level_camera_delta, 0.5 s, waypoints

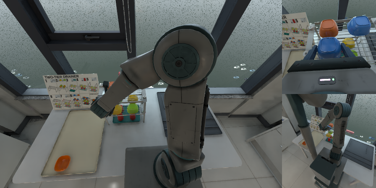R -179 492 418, -10 61 79, 99 2 11, 81. Base. Camera 791, 0 75 66, 100 0 0

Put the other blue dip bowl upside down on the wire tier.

R500502500500500500515 B500500500
